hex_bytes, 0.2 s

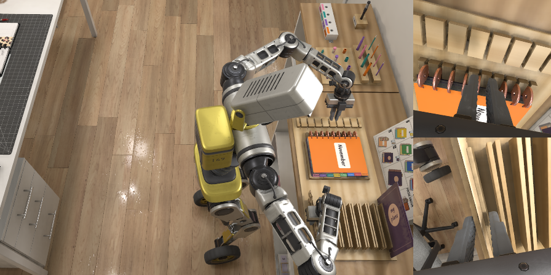R 444 1439 467, 0 100 0, 100 0 0, 20. L 593 1417 946, 0 97 -26, 100 0 0, 12. Base. Camera 2310, 1 86 51, 100 -1 0

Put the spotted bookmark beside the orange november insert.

7EC7FF8158097EF800FFA800800800800800800E3B800800800
